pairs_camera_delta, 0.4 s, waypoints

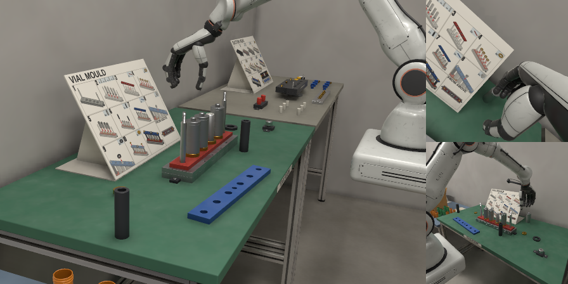R -92 -201 1604, -5 95 30, -97 -11 20, 68, tips 21 22 177, 30 111 178, 6 112 178, -17 112 173, -39 115 155. Base. Camera 480, 5 -95 -30

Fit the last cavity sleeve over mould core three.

position x=-103 y=+37 z=+60 rotation rx=-0.3 ry=+7.1 rz=+2.9 grip=-1 index index_x=+0 index_y=+1 index_z=+0 middle middle_x=+0 middle_y=+0 middle_z=+0 ring ring_x=+0 ring_y=+0 ring_z=+0 little little_x=+0 little_y=+0 little_z=+0 | base forward=+0 left=+0 turn_left=+0.0
